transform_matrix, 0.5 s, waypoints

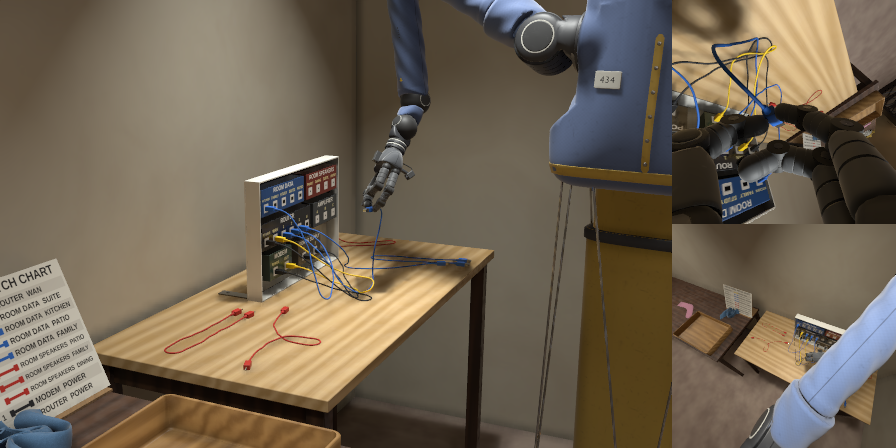R 177 -685 1078, 65 -1 -76, 48 78 40, 0, tips 0 -29 165, 15 -2 170, -15 -25 119. Base. Camera 2126 532 1573, -80 -55 -23, -57 82 0
matrix: -0.592 0.479 0.648 0.177 0.624 0.781 -0.008 -0.685 -0.511 0.400 -0.761 1.078; gripper: 0.000; thumb: 0.000 -0.029 0.165; index: 0.015 -0.002 0.170; middle: -0.015 -0.025 0.119
base: 0.000 0.000 0.000

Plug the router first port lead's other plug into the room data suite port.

matrix: -0.146 0.839 0.525 0.203 0.838 0.386 -0.385 -0.723 -0.526 0.384 -0.759 1.108; thumb: 0.000 -0.020 0.162; index: 0.015 -0.020 0.157
